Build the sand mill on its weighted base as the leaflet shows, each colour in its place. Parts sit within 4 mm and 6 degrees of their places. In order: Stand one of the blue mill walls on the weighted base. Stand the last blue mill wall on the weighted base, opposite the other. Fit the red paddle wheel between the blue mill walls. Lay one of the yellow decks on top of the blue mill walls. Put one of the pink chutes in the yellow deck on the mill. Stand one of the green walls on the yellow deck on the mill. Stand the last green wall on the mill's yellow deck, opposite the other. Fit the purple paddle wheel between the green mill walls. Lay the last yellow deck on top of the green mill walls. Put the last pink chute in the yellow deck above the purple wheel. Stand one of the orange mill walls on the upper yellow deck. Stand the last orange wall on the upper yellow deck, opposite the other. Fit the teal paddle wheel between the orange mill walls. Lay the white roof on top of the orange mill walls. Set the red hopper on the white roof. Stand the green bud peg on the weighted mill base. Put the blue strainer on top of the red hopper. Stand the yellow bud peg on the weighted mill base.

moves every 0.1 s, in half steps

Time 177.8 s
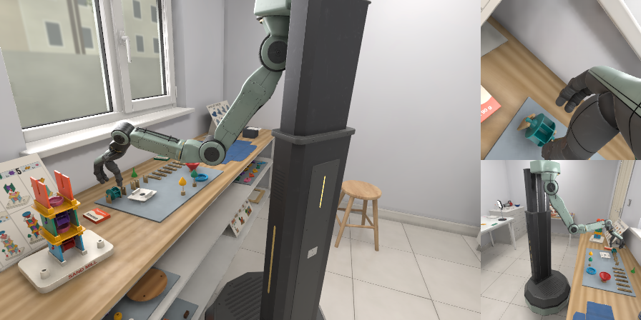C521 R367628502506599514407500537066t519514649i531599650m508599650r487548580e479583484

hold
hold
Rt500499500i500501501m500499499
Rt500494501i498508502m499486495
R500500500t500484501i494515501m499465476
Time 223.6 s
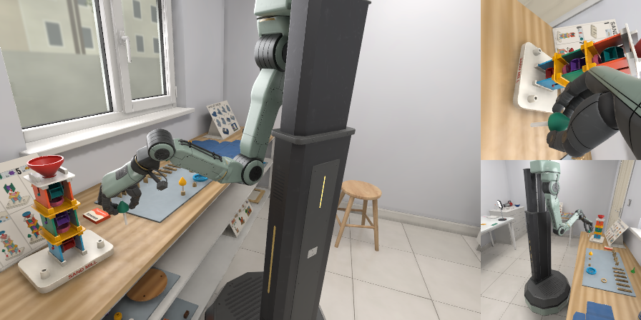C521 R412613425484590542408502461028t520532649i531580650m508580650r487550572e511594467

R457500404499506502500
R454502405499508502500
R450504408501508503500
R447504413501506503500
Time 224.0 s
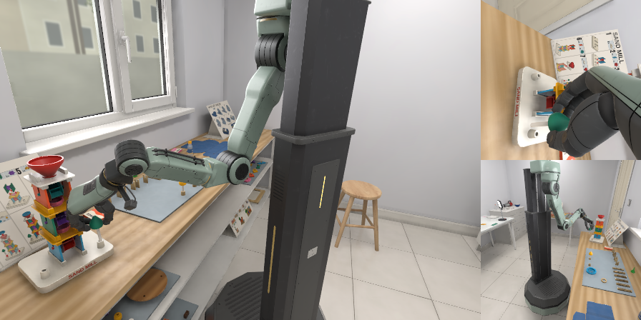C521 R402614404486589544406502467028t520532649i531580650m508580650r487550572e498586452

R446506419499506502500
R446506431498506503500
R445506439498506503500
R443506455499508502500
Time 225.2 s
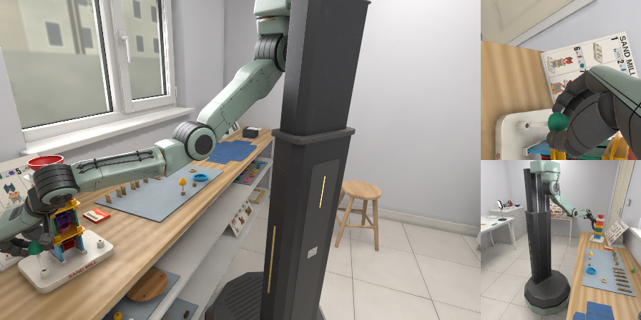C521 R373621387491590543402500479028t520532649i531580650m508580650r487550572e471557429

R499502502
hold
hold
R503502502499500502500
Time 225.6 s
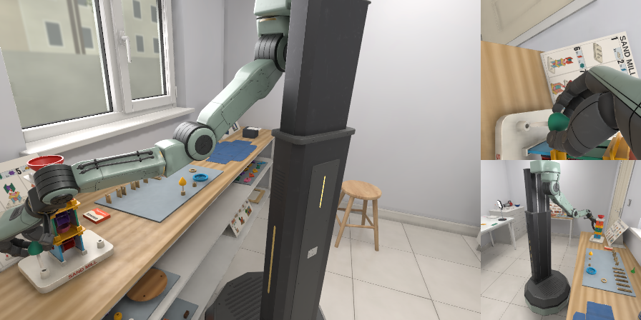C521 R373621387490590543402499479028t520532649i531580650m508580650r487550572e471558430

R507506504496500502500
R507508504496500502500
R502506501
R500510500
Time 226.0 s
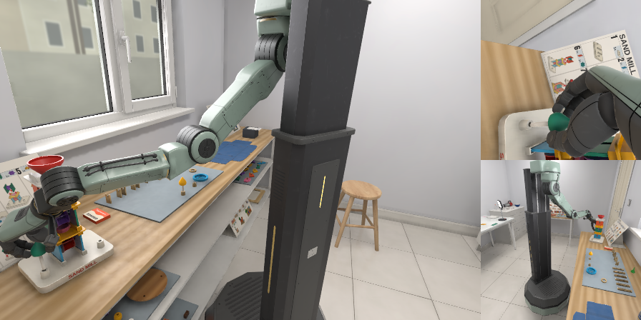C521 R374623388489591541402498479028t520532649i531580650m508580650r487550572e473561431

R501512498
R500514500
R500518500
R502522501
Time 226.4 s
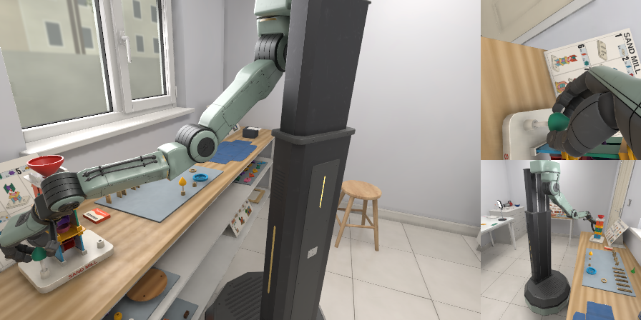C521 R374627387489590541402498480028t520532649i531580650m508579650r487550572e472560431

R500522500
R500516500
hold
hold
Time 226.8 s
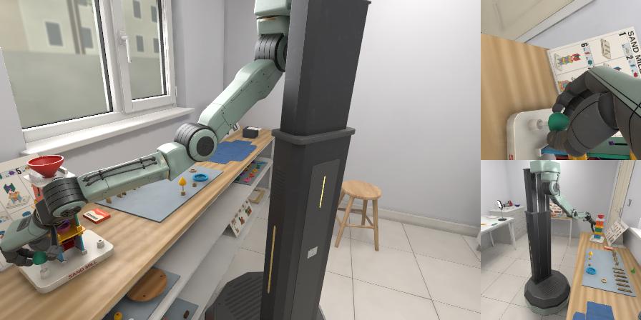C521 R374629387489590541402498479028t519532649i531580650m508579650r487550572e472559430

hold
R500500500t502505499
Rt501502500i500499500m500499500
Rt499500500i500501500m500501500
Rt500499500
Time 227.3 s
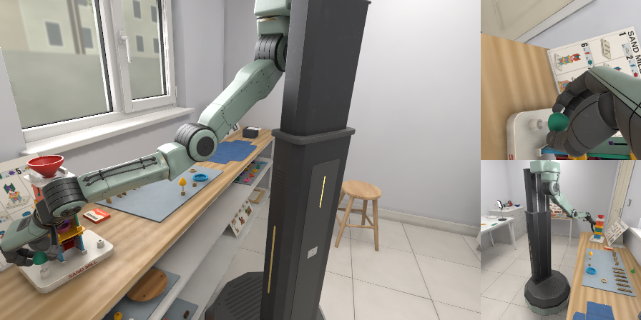C521 R374629387489591541402498479030t520531649i531581650m508580650r487550572e472559430

R500498500t500499500i500501500m500501500
R500496500t500499500i500501500m500501500
R500482500t500498500i500502500m500502500
R500466500t500495500i500506500m500506500r500500501
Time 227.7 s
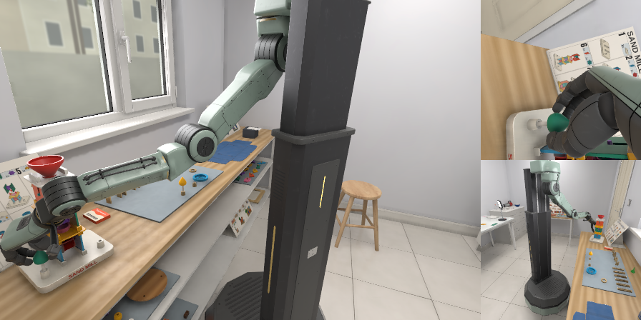C521 R374628387489590541402498479033t519530649i531582650m508581650r487550572e472560430

R502454501t500492500i500509500m500509500r500499504
R505450499t500489500i500511500m500511500r500499506
R522460487t500489500i500511500m500511500r500499506
R543476479500498500500t500488500i500511500m500511500r500499504
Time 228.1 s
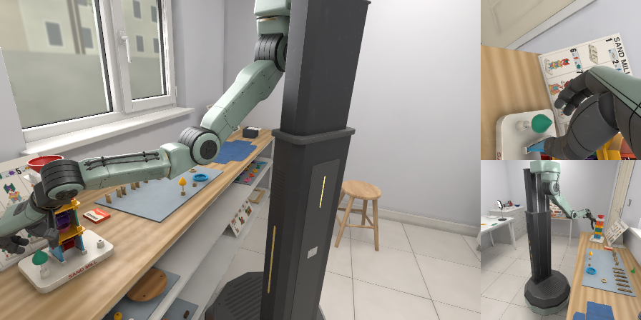C521 R376618386489591541402497479055t519519649i531594650m508593650r487549577e475562431

R561492492500496500500t500489500i500511500m500511500
R569500509500496500500t500488500i500511500m500511500
R572506524498496499500t500489500i500511500m500511500r500500501
R568508543497496498500t500490500i500509500m500510500
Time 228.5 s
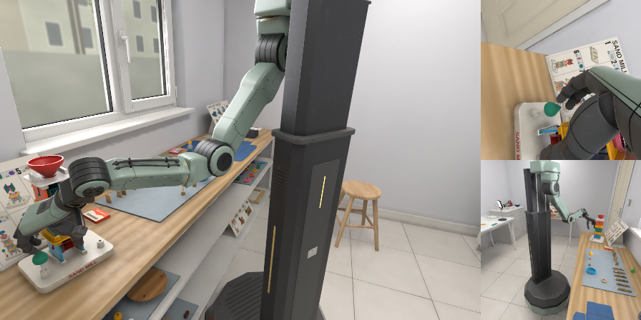C521 R390617387487591539403497476084t519505649i531609650m508607650r487548579e486574437

R565508555498496496500
R563508570498498496500
R562508584495498497500
R559510596495498497500
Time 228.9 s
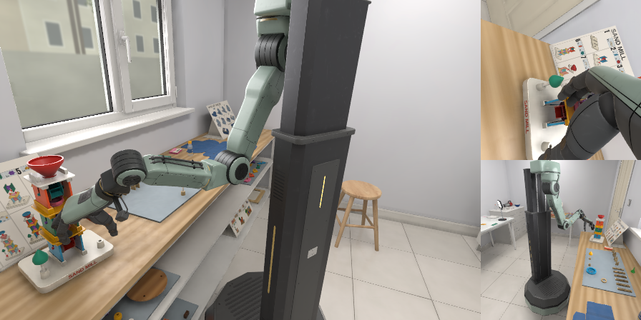C521 R404619401487593535404497473096t519498649i531614650m508614650r487549580e499587452

R554510600495498497500
R551512602496498495500
R545512604496498495500
R541512606495500497500
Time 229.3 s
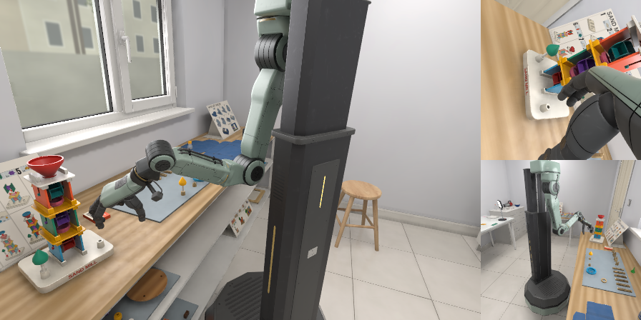C521 R416621423488595530404497471096t519498649i531614650m508614650r487549580e514595469

R539512607495500497500
R536510608496498495500
R534510607496498495500
R531512605493498496500
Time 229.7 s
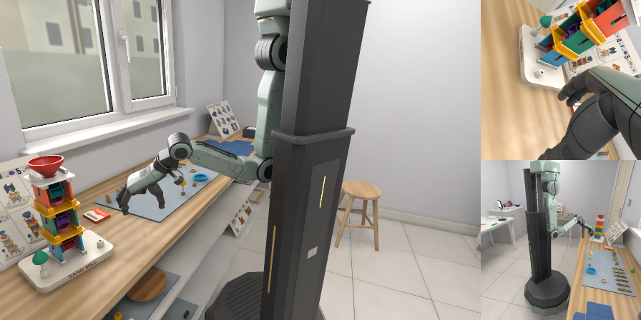C521 R424623447490596525405498469096t519498649i531614650m508614650r487549580e529597482

R526512604493498496500
R522510599495498497500
R520508591497498498500
R519508588497498498500
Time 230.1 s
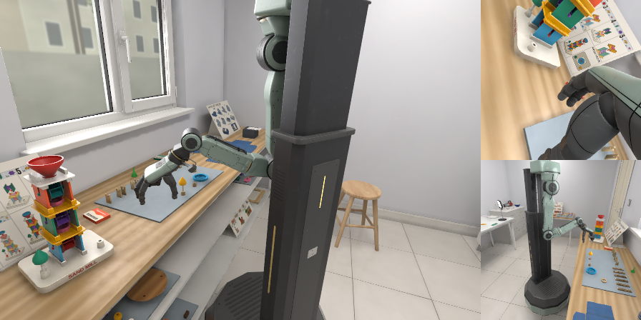C521 R429625468492598519406499467096t519498649i531614650m508614650r487549580e541596485

R518508587497500498500
R514508585497500498500
R513508584497498498500
R513508584498498496500
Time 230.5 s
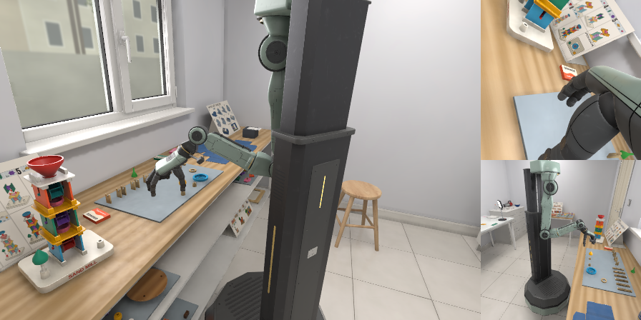C521 R433627487493599515406498466096t519498649i531614650m508614650r487549580e545596481

R514508585496498495500
R515508588495498497500
R514508590497498498500
R514508594498498496500
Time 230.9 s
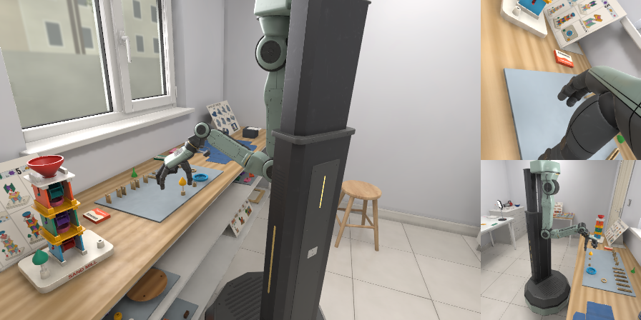C521 R436629506494599511407498464096t519498649i531614650m508614650r487549580e540597479

R517510601496498495500
R519512605496498495500
R523514607496498495500
R524512608496498495500
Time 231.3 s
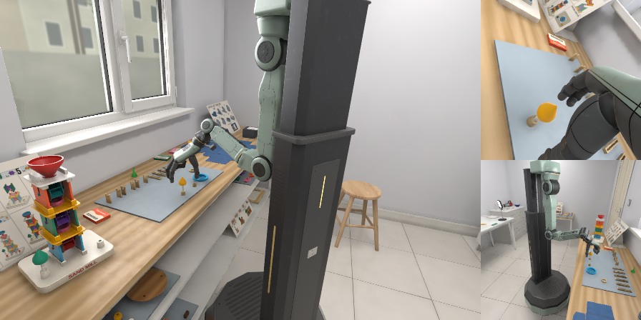C521 R441631529496600506408498462096t519498649i531614650m508614650r487549580e530597485

R527512607496496495500
R530510606496496495500
R535506605496496495500
R537502594496496495500
